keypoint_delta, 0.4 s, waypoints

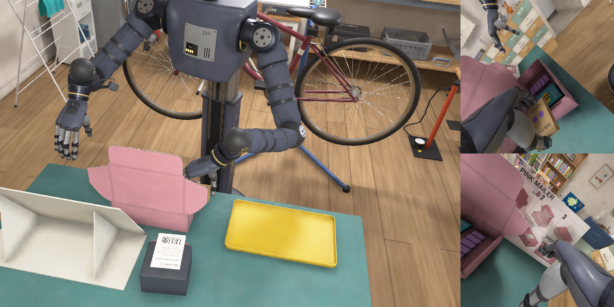R -397 780 997, 0 100 0, -17 0 -99, 96, tips 15 -12 123, 21 106 124, 4 106 125, -13 107 122, -28 104 102. L -35 859 909, -1 99 -13, 99 -1 -16, 69, tips 15 -4 125, 21 -88 125, 4 -88 125, -13 -88 122, -28 -86 109. Base. Camera 969, 4 62 79, 100 -7 0

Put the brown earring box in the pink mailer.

R500500500t500500500i500500500m500500500r500500500l500500500 L405503511484500499513499496t499480499i500512499m500504500r500503500l500500500 B500500500
